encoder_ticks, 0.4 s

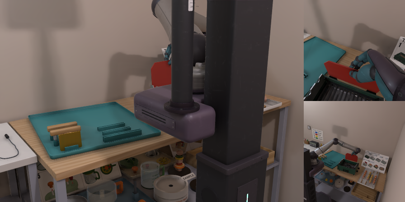R joints 22 68 -57 61 98 95 -70, 573 -313 242, -4 53 -85, 100 8 1, 0, tips 15 40 124, 24 54 125, 6 53 126, -10 43 56, -22 42 51. Torso joints 757. Base. Camera -650 665 520, 78 -56 -29, -59 -81 -1
2301,2824,1401,2743,3159,3126,1250,0,15,40,124,24,54,125,6,53,126,-10,43,56,-22,42,51,757,0,0,2048

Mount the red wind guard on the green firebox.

2305,2829,1409,2757,3162,3127,1229,0,17,57,118,22,47,122,5,42,120,-11,44,55,-22,42,51,757,0,0,2048
